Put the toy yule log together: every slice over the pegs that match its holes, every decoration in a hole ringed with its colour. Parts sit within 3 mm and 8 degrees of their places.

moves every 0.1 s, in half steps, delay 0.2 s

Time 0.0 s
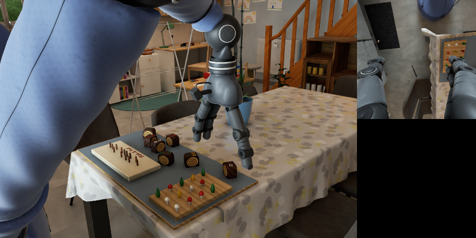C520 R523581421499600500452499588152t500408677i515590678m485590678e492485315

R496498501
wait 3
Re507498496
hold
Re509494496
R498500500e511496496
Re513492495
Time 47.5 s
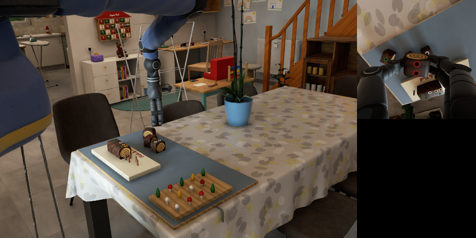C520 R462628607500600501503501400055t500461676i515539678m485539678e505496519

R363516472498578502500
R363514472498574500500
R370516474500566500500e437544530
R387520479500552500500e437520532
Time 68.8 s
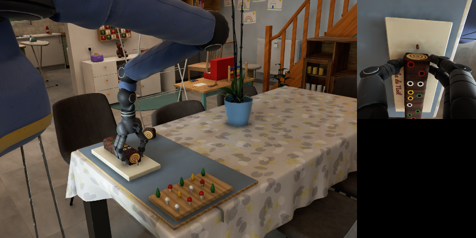C520 R444650557499600499422499438059t500458677i515540678m485540678e523517500

R499392515500514500500e513446501
R504396548500524500500e499446515
R507420582498532500500e480450531
R511456610498536498500e452450555
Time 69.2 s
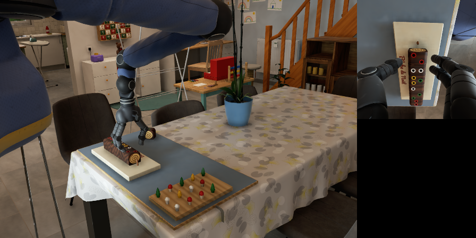C520 R445632560499600500417499444072t500452677i515547678m485547678e525506501

R512484624500538498500e441470560
R512508626500542498500e439502552
R516522621502542500500e435526551
R517528621502542500500e425534553
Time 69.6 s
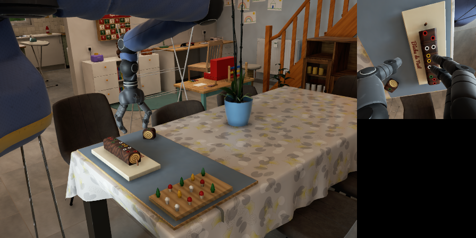C520 R447625583499600499405499468074t500451677i515547678m485547678e514500512

R517530621502542498500e412536556
R513532620503540497500e402538558
R510532616503538497500e388530561
R511528602503532497500e386514559
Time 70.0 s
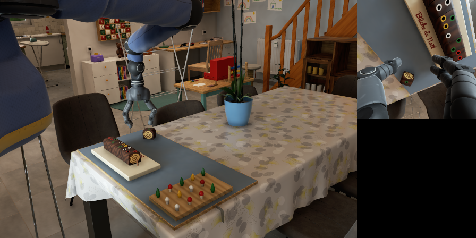C520 R451631609499600498400499498074t500451677i515547678m485547678e496506523

R510524588503526497500e384514551
R509522574503520497500
R507524554503516497500
R503526534503512497500
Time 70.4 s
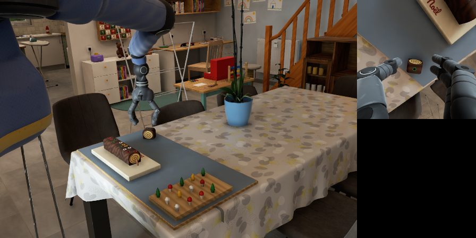C520 R453638630499600498402499520074t500451677i515547678m485547678e473509534

R501516514
R498504502
hold
hold
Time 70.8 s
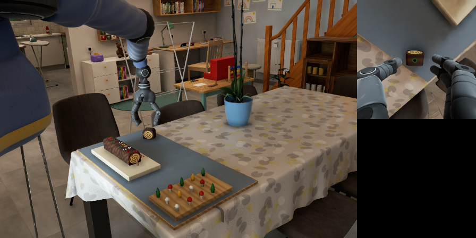C520 R454642637499600500404500527074t500451677i515547678m485547678e463514536

hold
hold
hold
hold
R498496492
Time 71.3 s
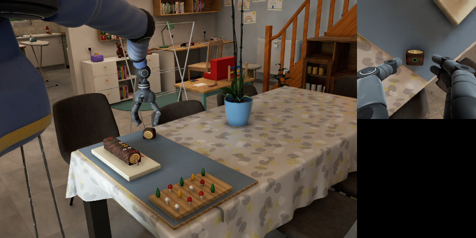C520 R454642637500600500404500526074t500451677i515547678m485547678e463514536

hold
hold
hold
R504516499500498500500
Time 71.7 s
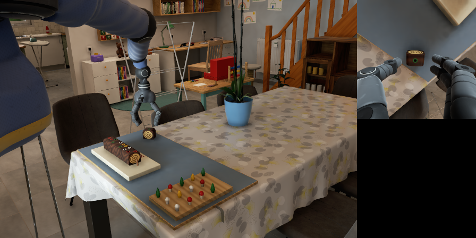C520 R455642637500600500404500526074t500451677i515547678m485547678e465514535

R509536504
R506556501
R500560500e388574503
R497554495e400568499
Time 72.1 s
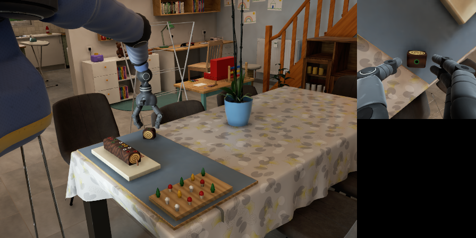C520 R456649638499600500403499525074t500451677i515547678m485547678e455520536

R495530497e426548497
R499508496e463526498
hold
R498496490
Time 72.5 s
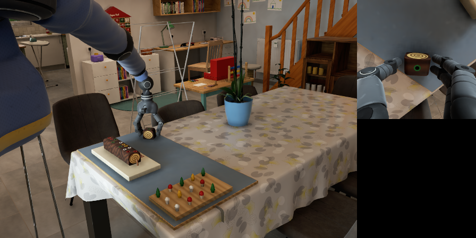C520 R456658638499600500403500525074t500451677i515547678m485547678e442529536

hold
hold
hold
hold
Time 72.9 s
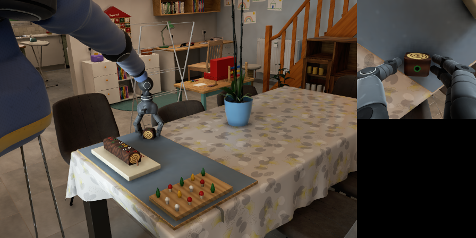C520 R456658639500600500403500525074t500451677i515547678m485547678e442530536

Rt500505500i500495500m500495500
hold
Rt500505500i500495500m500495500
Rt500505500i500495500m500495500
Rt500505500i500495500m500494500
Rt500505500i500494500m500494500
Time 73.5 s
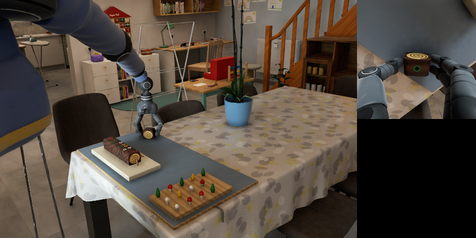C520 R456658639500600500403500525064t500456677i515543679m485542679e442529536

Rt500505500i500494500m500499500
Rt500503499i500498499m500498499
Rt500507498i500496498m500495498
Rt500510497i500493498m500491498
Rt500511498i500492499
Ri500492499
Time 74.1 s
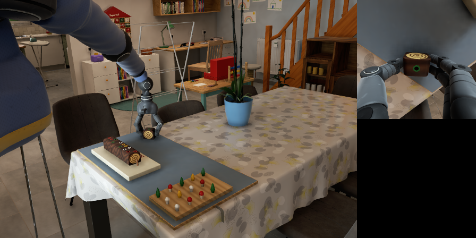C520 R456658639500600500403500525056t500460677i515539678m485539678e442530536

R496492491
R496488491e513490501
R497470486500498500500e548466504
R501442484500494500500e586440502
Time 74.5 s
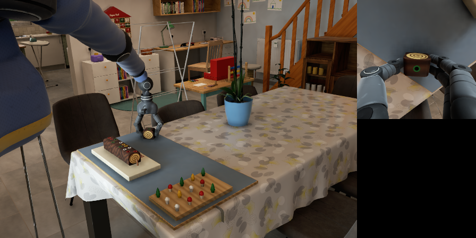C520 R456658639500600500403500525055t500461676i515539678m485539678e443528536

R500428473500490500500e607436494
R498436453500486500500e611452483
R496448442498484500500e600466473
R495454440498482502500e588468473
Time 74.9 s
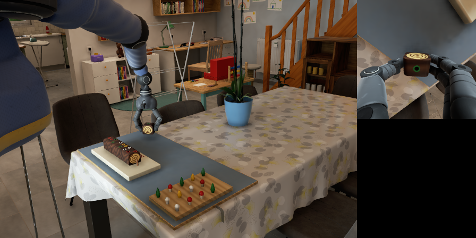C520 R456647636501600501402501520055t500461676i515539678m485539678e468514534

R491460428498478502500e586466472
R491468408498474500500
R491476391498470500500
R491484373496462501500
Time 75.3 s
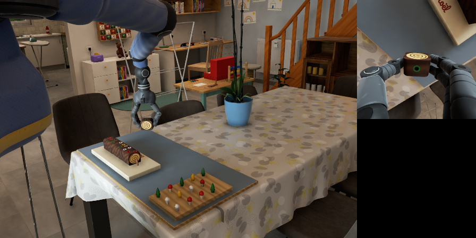C520 R455638622501600501400501506055t500461676i515539678m485539678e491505527

R489488363496458501500
R488492357496456501500
R488494355496456501500
R488494355496458501500
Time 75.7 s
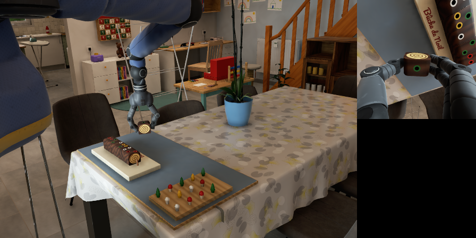C520 R454635596501600502402501479055t500461676i515539678m485539678e511500515

R489494359496460501500
R489496359496462501500
R489500370496466501500e549496451
R491508400498474500500e533500464
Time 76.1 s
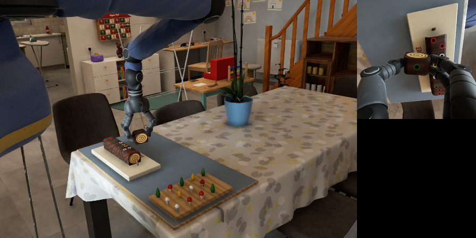C520 R452633567501600501413501451055t500461676i515539678m485539678e525497502

R492516434498484500500
R495514468496492501500
hold
hold
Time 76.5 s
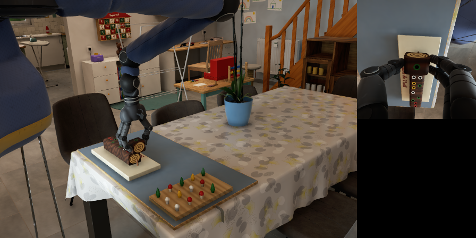C520 R451636549500600501421501438055t500461676i515539678m485539678e530498497

hold
hold
hold
hold
R498498498
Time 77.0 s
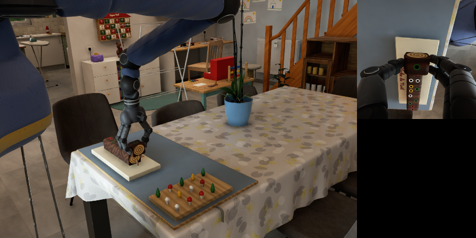C520 R451636548500600500422500437055t500461676i515539678m485539678e530498497

hold
R498498500
R498498502
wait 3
R495506503495500497500
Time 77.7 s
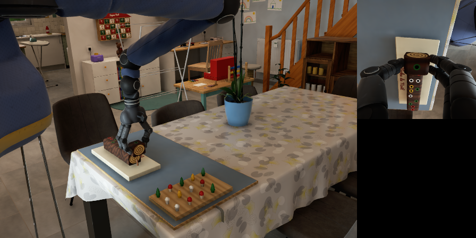C520 R451636548500600500422500437055t500461676i515539678m485539678e530498497

R493516508491502496500
R492524510
R493524506
R494520501
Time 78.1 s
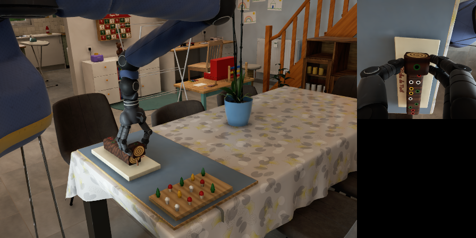C520 R450639550501600496421499438055t500461676i515539678m485539678e526500501

R498516498
R498514498
R498514498
R496520499
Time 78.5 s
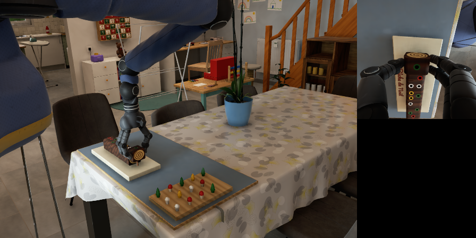C520 R450644550502600496421499438055t500461676i515539678m485539678e525503502

R498528498
R498526498
R498518500e495510503
R498508500
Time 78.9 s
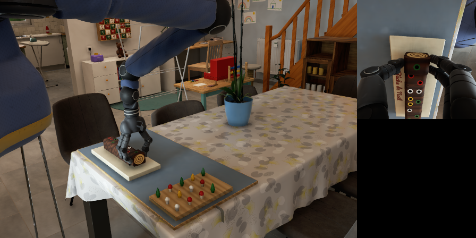C520 R450649550502600496421498438055t500461676i515539678m485539678e524507502

hold
hold
Rt500507498i500494499m500494499
R498496500t500502500i500498500m500498500
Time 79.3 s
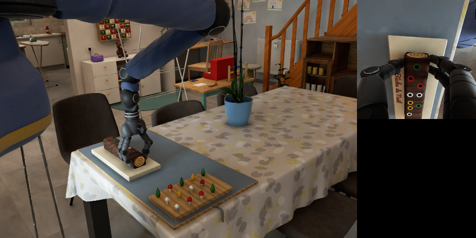C520 R450650550501600496421498438056t500461676i515539678m485539678e523507502

Rt500499500i500501500m500501500
R498490500t500498500i500502500m500502500
R496468499t500497500i500503500m500503500
R498444498t500496500i500504500m500504500
R498436498t500493500i500506500m500506500
R497444497t500494500
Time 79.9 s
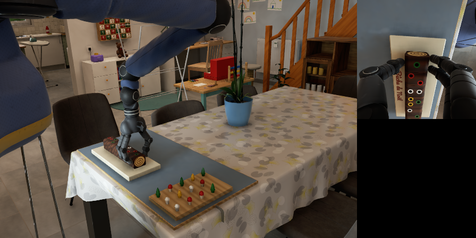C520 R450645550501600496421499438063t500457677i515542678m485542678e525503502

R496464499
hold
Rm500501500
R498498500
